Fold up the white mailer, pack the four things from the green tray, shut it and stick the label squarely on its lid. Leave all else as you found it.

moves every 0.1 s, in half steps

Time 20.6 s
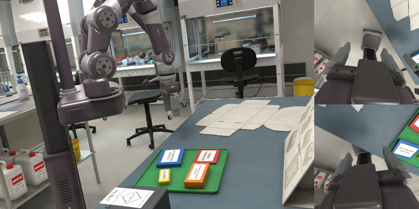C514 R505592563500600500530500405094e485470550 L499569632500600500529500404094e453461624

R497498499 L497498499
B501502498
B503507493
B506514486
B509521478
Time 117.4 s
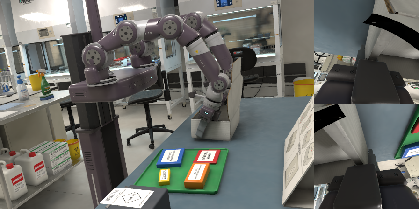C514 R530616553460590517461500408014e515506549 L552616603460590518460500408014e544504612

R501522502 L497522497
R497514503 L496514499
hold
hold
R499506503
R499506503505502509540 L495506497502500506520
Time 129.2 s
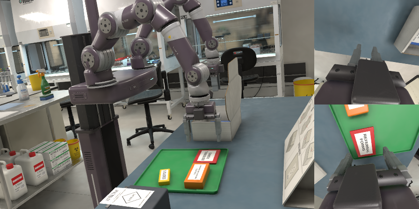C514 R531607508499600502405499530094e498491527 L565592640500600500460500408034e532472644

R499530498
hold
R496500501
hold
hold
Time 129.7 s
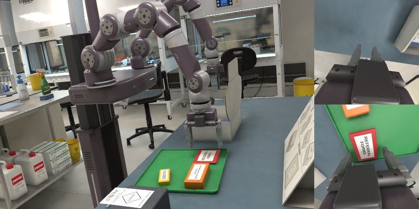C514 R531611508500600501405500531094e499495526 L564591640500600500460500408034e532472644

hold
R499512498
R500526494497498499500
R501534496
R499532498
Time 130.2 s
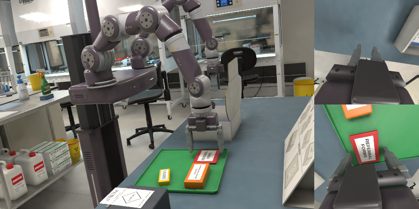C514 R531614507500600500405500530094e500499525 L564591640500600500460500408034e532472644

R498526501
R498520501
R498510501
hold
hold
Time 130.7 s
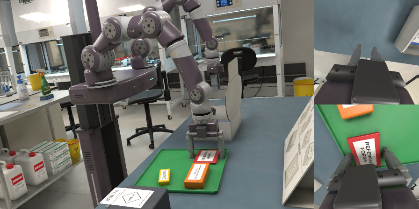C514 R531620507500600500405500530094e501502524 L564591640500600500460500408034e532472644

hold
hold
R498498501500500500482
hold
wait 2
R500480500
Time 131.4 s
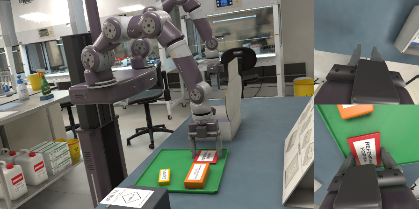C514 R531620507500600500405500530079e501502524 L564591640500600500460500408034e532472644

R500446500500500500496
R490416508500494500500
R472400524500484500500
R464404548500468500500
R467422577501452502500
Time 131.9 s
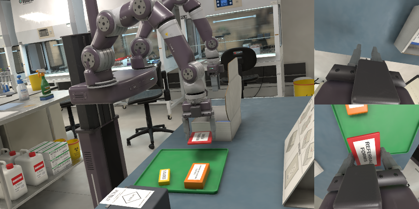C514 R527601512501600499402502519079e494484530 L564591640500600500460500408034e532472644

R488448597501442504500
R519474606503440501500
R543492610503440501500
R554498610503442501500
R554500610502442499500
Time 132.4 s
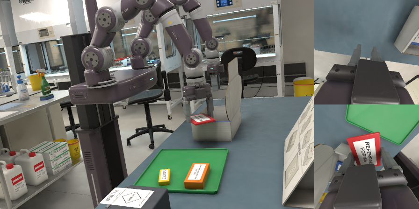C514 R532594538500600499405500468079e497478547 L565592640500600500460500408034e532472644

R554500610502442499500
R555500612502440499500
R556498610502440499500
R556498610502442499500
R556500610502442499500
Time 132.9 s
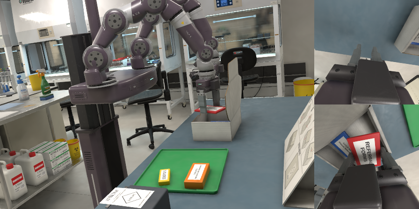C514 R546594567500600499433499425079e503482565 L565592640500600500460500408034e532472644

R551500601502446499500
R540500581502456499500
R524500553503472497500
R511500528501484497500
hold
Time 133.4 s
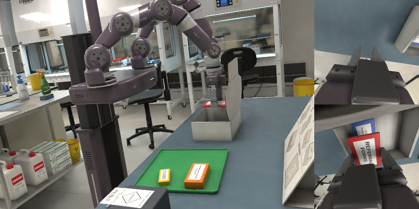C514 R555594585500600500461500408079e506488575 L565592640500600500460500408034e532472644

hold
hold
hold
R498498501
R503510497
R512532492
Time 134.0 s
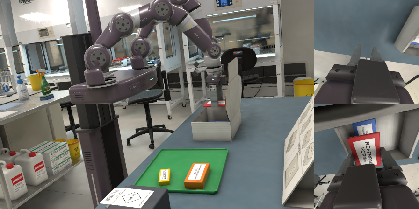C514 R556595585500600500462500408079e507489575 L565592640500600500460500408034e532472644

R513554489502502499500
R508566493
R503568497
R499566498
R499554498
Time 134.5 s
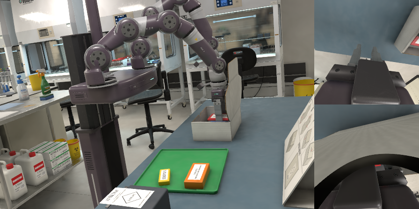C514 R558611584500600500461500408079e512503575 L565592640500600500460500408034e532472644

R503538495
R504520494
hold
hold
hold
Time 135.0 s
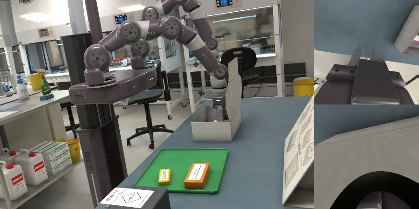C514 R559616583501600500461501408079e514507574 L564592640500600500460500408034e532472644

R497502499500500500510
hold
R496496499
R496468499
R496432499
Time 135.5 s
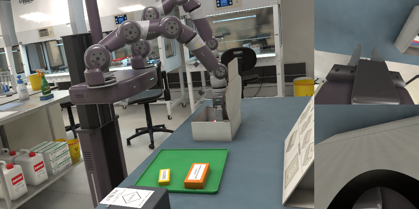C514 R559614583500600500461500408089e513506574 L565592640500600500460500408034e532472644

R488402502
R477394499500502500500
R459420465501516502500
R442452422501532502500
R434480393501542502500
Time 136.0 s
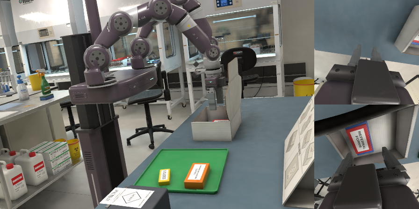C514 R552594576501600501451501413089e505486569 L564592640500600500460500408034e532472644

R435492383498546501500
R434498381498548501500
R433500383499548503500
R434498385499546503500e480480429 Le498500501
R432498381498546501500
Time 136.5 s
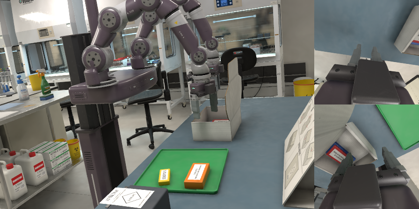C514 R537594546501600501420501440089e499479552 L564592640500600500460500408034e532472644

R434500381498546501500
R436502380498548501500
R442504378498548501500
R451506375499548503500
R466512374499546503500
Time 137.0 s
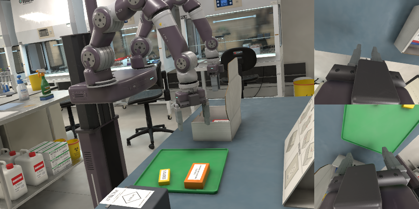C514 R523595515501600501403501477089e491478532 L564591640500600500460500408034e532472644

R480518372498546501500
R486522370498546501500
R489522368498546501500
R490526370498546501500
R491534381496542501500
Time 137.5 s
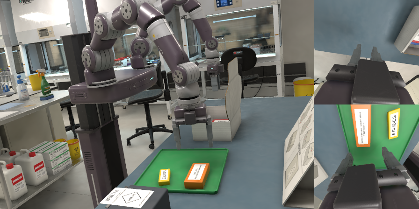C514 R520600481500600501402500518089e488491512 L564591640500600500460500408034e532472644

R492548420496528501500
R495556461497514499500
R498540488
R499518498
hold
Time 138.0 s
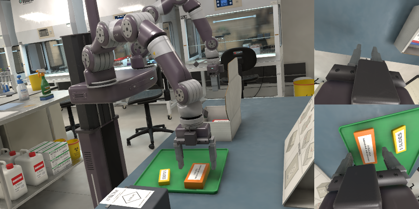C514 R520611470500600500405500531089e488503505 L564591640500600500460500408034e532472644

hold
hold
R498498501
R498500501500500500482
R496512501
R495524504500498500500
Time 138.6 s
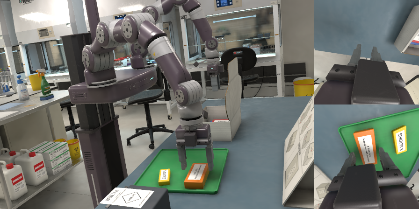C514 R520611470500600500405500531071e488504505 L564591640500600500460500408034e532472644

R495530504
R497530503
R498526501
R498520501
hold
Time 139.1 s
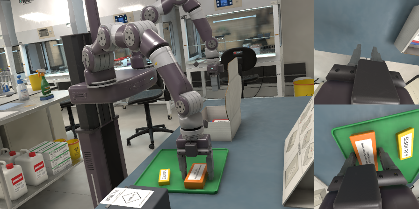C514 R519619470500600500405500530071e489510504 L564591640500600500460500408034e532472644

R499502503
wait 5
R499496503
hold
hold
hold
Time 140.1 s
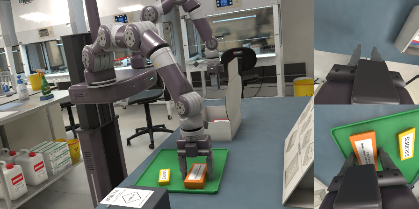C514 R519620471500600500405500530071e489510504 L564591640500600500460500408034e532472644

R498498501498500501480
hold
R499498503500500500500
hold
R499478503
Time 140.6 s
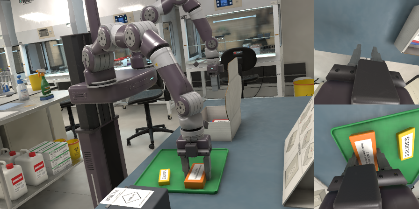C514 R519620471500600500405500530055e489510504 L564591640500600500460500408034e532472644

R499442503500498500495
R501416521500490500500
R501412559500476500500
R502428594500460500500
R506446616501450502500
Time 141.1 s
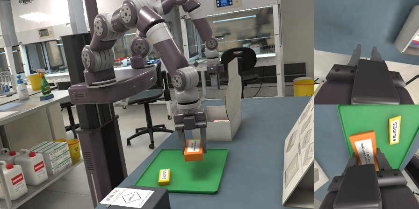C514 R520601484501600498400501510054e488492512 L564591640500600500460500408034e532472644

R506464625503448501500
R506468629503446501500
R510470630503444501500
R519474626503444501500
R532480624503442501500
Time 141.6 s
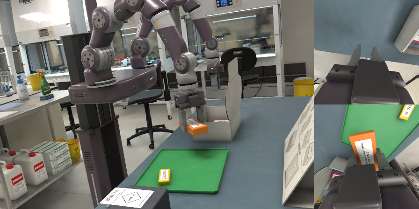C514 R523594516500600499408499462054e491478532 L564591640500600500460500408034e532472644

R544490618502442499500
R556496616502442499500
R562498614502444499500
R564498615502444499500
R562498614502444499500
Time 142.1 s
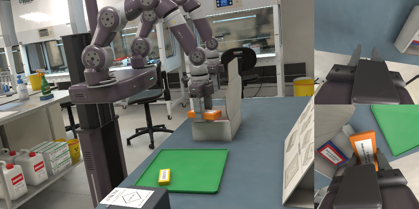C514 R537594546500600499437499422054e498478550 L565592640500600500460500408034e532472644

R557498605504448499500
R546500586504458499500
R532500559502470499500
R517498530
hold
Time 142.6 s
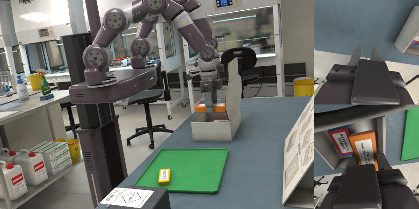C514 R546594562500600500461500408054e503482562 L565592640500600500460500408034e532472644

hold
hold
hold
R498498501500498500500
hold
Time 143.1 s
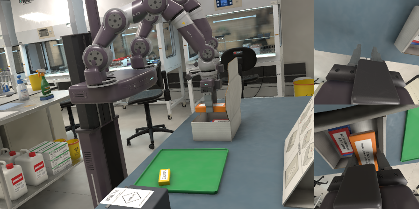C514 R546594562500600500461500408054e503482562 L565592640500600500460500408034e532472644

hold
R504520494
R510542492
R508560493
R503562497
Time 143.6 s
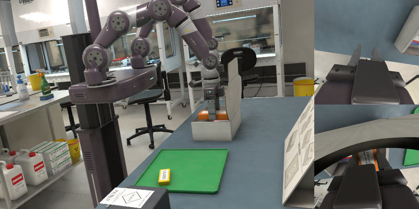C514 R548603561499600500461500408054e507489561 L565592640500600500460500408034e532472644

R497562499
R496562499
R497558499
R499550498
R503536497
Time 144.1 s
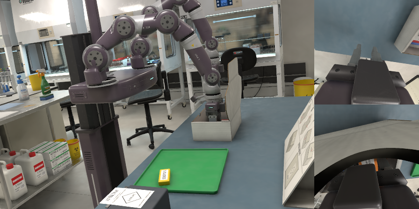C514 R549618561499600500461500408054e512501561 L565592640500600500460500408034e532472644

R504522494
R503510497
hold
hold
hold
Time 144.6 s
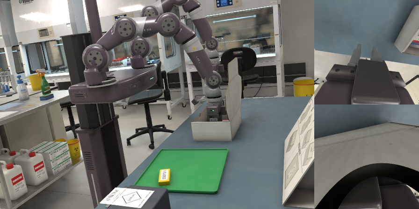C514 R550620561500600500461500408054e513504561 L564592640500600500460500408034e532472644

R497502499500500500510
hold
hold
hold
R497494499
R497464499
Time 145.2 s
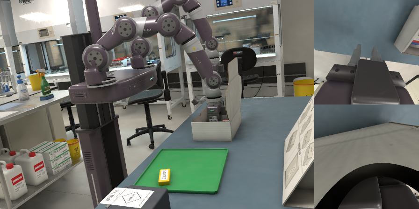C514 R549620561500600500462500408064e513504561 L565592640500600500460500408034e532472644

R497432499
R494408502
R487402500500502500500
R470408485500510500500
R452418464500518500500
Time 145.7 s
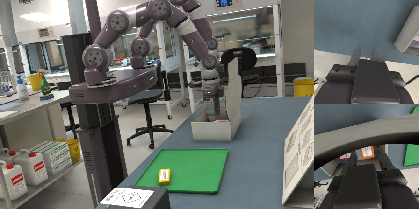C514 R547599560501600500459500409064e505486560 L565592640500600500460500408034e532472644

R437450433501530502500
R429480404501540502500
R427498392501544502500
R426500388498546501500
R425502390498544501500
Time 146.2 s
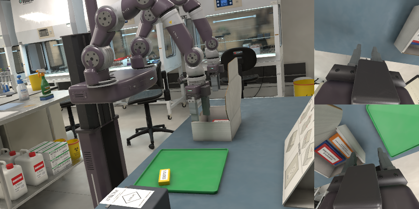C514 R531593537501600500431501427064e495477546 L565592640500600500460500408034e532472644

R425504390498544501500
R425510390499546503500
R427514392499546503500
R425516390498544501500
R425516390498544501500
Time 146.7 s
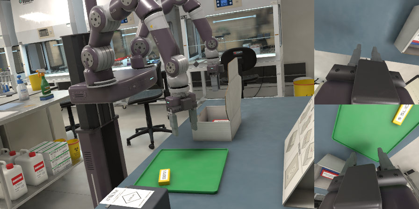C514 R513596508501600501409501459064e486478527 L565592640500600500460500408034e532472644

R426518392498546501500
R428520393498546501500
R428524393498544501500
R432530398499540503500
R454544433499528503500
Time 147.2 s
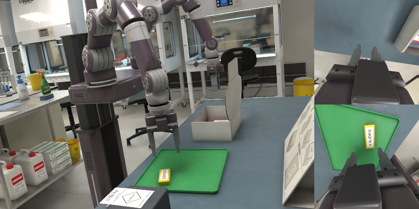C514 R496602481501600501400501497064e475486509 L564591640500600500460500408034e532472644

R475554468498514501500
R491540492
R496518499
hold
R498498501498500501500
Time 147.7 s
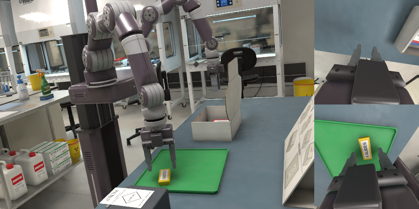C514 R493610476500600500400500503064e475493504 L564591640500600500460500408034e532472644

hold
hold
R501512504500502500486
R502526506500504500500
R502534506e512526485 Le498500501
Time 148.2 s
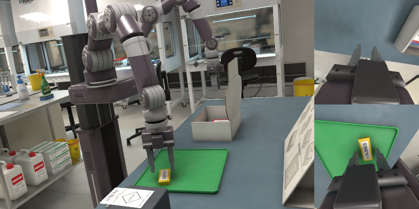C514 R493612476500600500400500504051e475495504 L564591640500600500460500408034e532472644

R501534502
R499528503
R498520501
R499510503
hold
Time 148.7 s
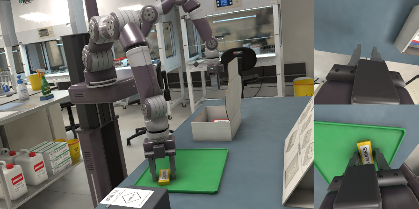C514 R494620477500600500400500505050e477500501 L564591640500600500460500408034e532472644

hold
hold
R498498501499500498480
hold
R498498501500500500500
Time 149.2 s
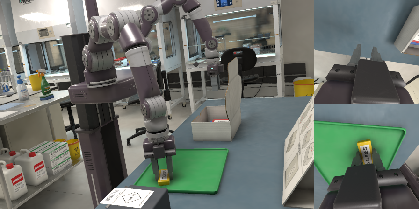C514 R494620477501600500400501505033e477500501 L564591640500600500460500408034e532472644

R498498501500500500496
R501492502
R501460502
R503428508500498500500
R518416536500488500500
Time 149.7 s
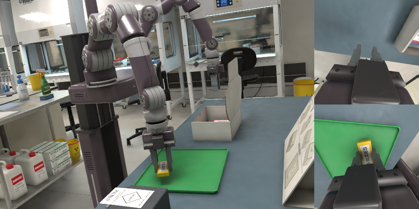C514 R494611478501600499400501504033e476494504 L564591640500600500460500408034e532472644

R538422568501478502500
R554442591501470502500
R561462606503466501500
R564472609502464499500
R565474611502464499500
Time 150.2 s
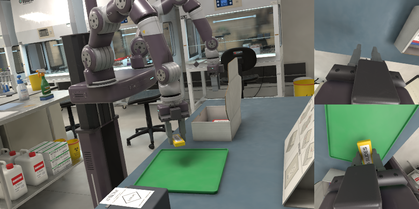C514 R509599502500600499403500476033e484480521 L565592640500600500460500408034e532472644

R563474612502464499500
R562476610502464499500
R562480610504464499500
R565484611504464499500
R566490613502464499500
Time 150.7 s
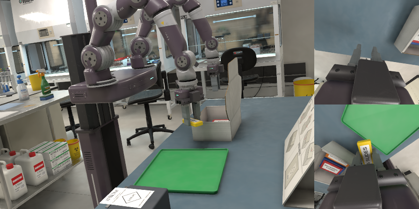C514 R525594531500600499415499447033e493476540 L564591640500600500460500408034e532472644

R566496615502462499500
R566498613502462499500
R566498613502462499500
R566500613501464497500
R565500611503464497500
